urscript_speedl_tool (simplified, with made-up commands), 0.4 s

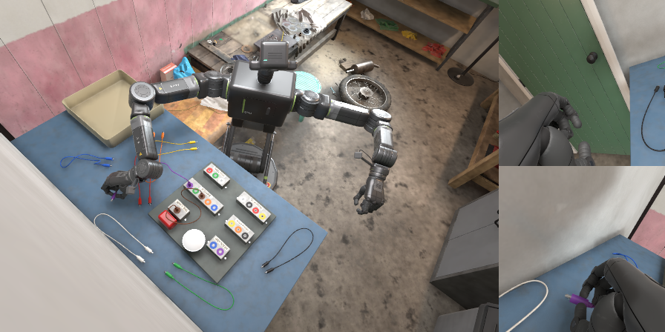R -396 1044 458, -26 92 -30, -95 -19 25, 0, tips 18 35 106, 19 56 108, 6 44 68, -10 41 60, -21 40 55. L 532 912 401, -26 91 -33, 14 37 92, 11, tips 17 -29 106, 18 -65 108, 6 -43 74, -10 -40 66, -22 -39 60. Base. Camera 1103, 11 85 52, 99 -13 0

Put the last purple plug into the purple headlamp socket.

right: speedl(in_tool([0.066, -0.093, -0.095, -0.20, -0.04, -0.69]), a=5)
right: rq_move(255)
right: set_thumb([0.000, 0.000, 0.000])
right: set_index([0.000, 0.000, 0.000])
right: set_middle([0.000, 0.000, -0.006])
right: set_ring([0.000, 0.001, -0.003])
right: set_little([0.000, 0.002, -0.002])
left: speedl(in_tool([-0.001, 0.000, 0.000, 0.00, 0.00, 0.00]), a=5)
left: rq_move(227)
left: set_thumb([0.000, 0.000, 0.000])
left: set_index([0.000, 0.000, 0.000])
left: set_middle([0.000, 0.000, 0.000])
left: set_ring([0.000, 0.000, 0.000])
left: set_little([0.000, 0.000, 0.000])
set_base([0.000, 0.000, 0.000])
